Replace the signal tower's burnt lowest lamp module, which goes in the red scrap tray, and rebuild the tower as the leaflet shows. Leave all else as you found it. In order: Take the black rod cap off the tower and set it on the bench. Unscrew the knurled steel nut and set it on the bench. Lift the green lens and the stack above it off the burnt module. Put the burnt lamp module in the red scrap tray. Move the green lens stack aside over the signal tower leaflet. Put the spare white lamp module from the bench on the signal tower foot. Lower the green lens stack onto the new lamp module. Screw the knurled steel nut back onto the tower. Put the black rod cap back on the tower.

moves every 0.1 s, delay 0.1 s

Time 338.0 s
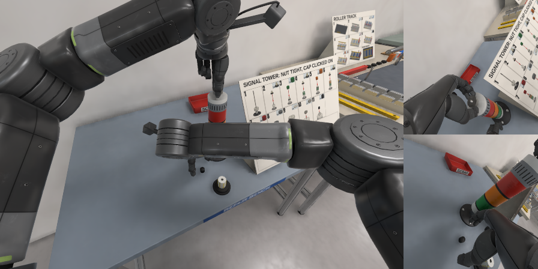C542 R497605331500600500553500585078t515500624i524593625m506593625r490540566l478539559e560550290 L510553353500600499494499400022t515471624i523434625m506434625r490460565l479461559e435527310 E513531

L500495499t502483495i499508498m500510497r500500497l501499498
L501493499l500500498
L501493498r500500497l500500498
Lr500500497l500500498
hold
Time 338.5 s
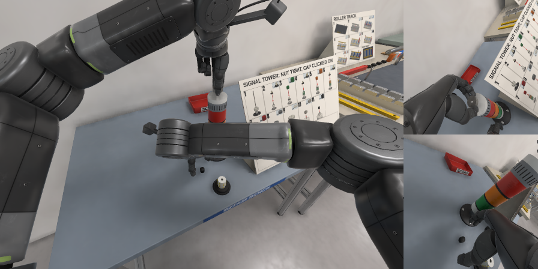C542 R497605331500600500553500585078t515500624i524593625m506593625r490540566l478539559e560550290 L510552353500600499494499400020t515470624i524435625m507434625r490460561l479460555e435526309 E513531

Lr500499497l500499498
hold
hold
R502497499502501502500 L501491499r499499499l500499499
R504495498505502503500 L501482499
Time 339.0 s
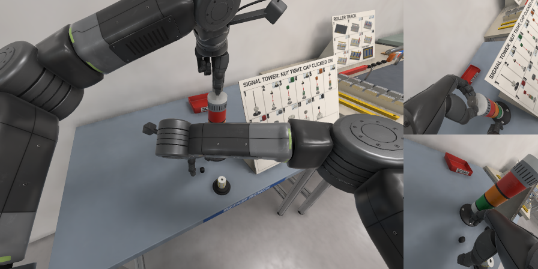C542 R497605331500600500553500585078t515500624i524593625m506593625r490540566l478539559e560551290 L510551353500600499494499400020t515470624i524435625m507434625r491459557l479459552e435526309 E513531

R507491498509504505500 L501473499
R509489497512506507500 L498470498500501500500r500498499l500499499
R510488497514507509500 L489475499501506500500
R510488497514507510500 L479483500501512500500
R510487497515508510500e517496497 L470492501500517500500
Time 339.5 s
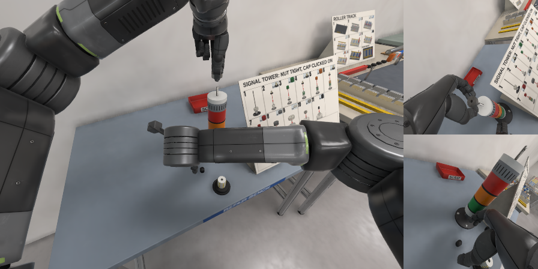C542 R499601331492599515559493580078t515500624i524593625m506593625r490540566l478539559e566550290 L509541353500600500491500400020t515470624i524435625m507434625r490457556l478458551e436522308 E513531

R510487497515508510500e513491497 L467496501500520500500
R510488497515508509500e512489497 L466502501500521500500e462514495
R510488498515507509500e510490497 L468506501500520500500e464516494
R511488497515507509500e508486496 L472513501500520500500
R511488497515508510500e506483496 L476520500500521500500
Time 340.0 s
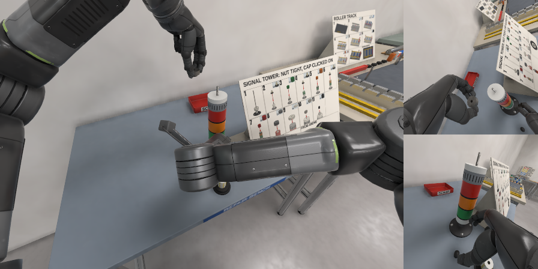C542 R504595331480589541571485569078t515500624i524593625m506593625r490540566l478539559e573546288 L493540354500600500460500408020t515470624i524435625m507434625r490457556l478458551e418528305 E513531

R510488497515508510500e503481496 L481530499500521500500
R510489497515508510500e500483497 L484539499499520500500
R510488498515508509500e498485498 L488547499500520500500
R510489498514508509500e496486498 L492553500500520500500
R510489498515507509500e494486498 L494556500500521500500
